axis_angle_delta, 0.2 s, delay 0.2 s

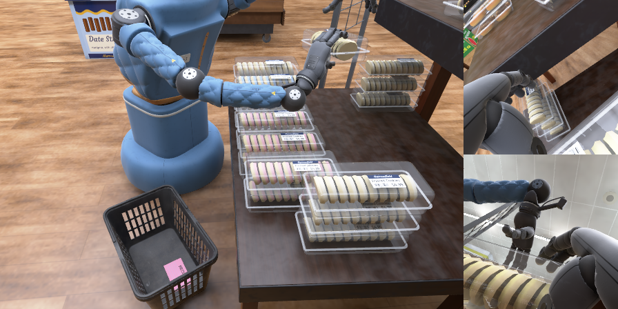R 775 73 825, 19 98 -6, -12 9 99, 66, tips 16 5 124, 27 87 125, 6 88 125, -16 88 121. L 746 213 900, 0 0 -100, -68 -73 0, 96, tips 17 32 109, 31 -125 110, 6 -126 111, -20 -126 108. Camera 1122 -827 1144, -50 60 -62, 77 64 0

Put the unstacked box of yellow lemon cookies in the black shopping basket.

right position: -1.7 -9.1 4.4; rotation: -0.45 -0.83 0.33 14.0; gripper: 5.1; thumb: 0.4 3.0 -0.3; index: -0.1 -1.3 0.0; middle: 0.0 -1.0 -0.1; ring: 0.0 -0.5 0.0
left position: 0.0 0.0 0.0; rotation: 0.99 -0.13 0.08 0.1; thumb: 0.0 0.1 0.0; index: 0.0 0.0 0.0; middle: 0.0 0.0 0.0; ring: 0.0 0.0 0.0
